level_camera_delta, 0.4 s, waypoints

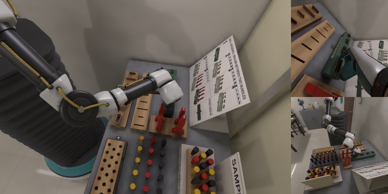R 134 661 449, 12 99 -4, 16 2 99, 33, tips 15 13 125, 15 78 125, 6 44 63, -10 43 56, -22 42 51. Base. Camera 704, 2 81 58, 100 -3 0

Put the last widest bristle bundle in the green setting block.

R500486500500500500509t500493500i500507500m500500502r500499502l501499501 B500500500
